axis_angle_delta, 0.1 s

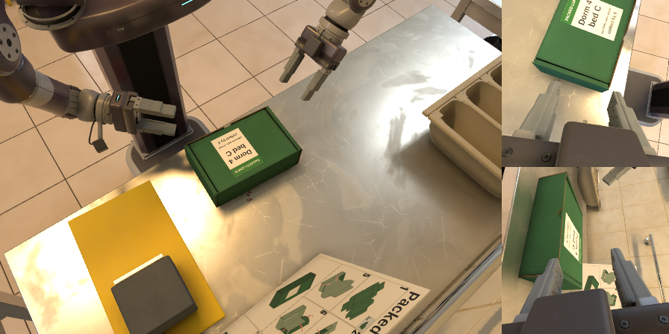R 317 -101 122, 67 73 -14, 9 11 99, 60. L 427 172 162, 6 -61 -79, -100 -8 -1, 60. Base. Camera 789 -255 776, -36 31 -88, 60 80 4

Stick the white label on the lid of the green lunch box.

done
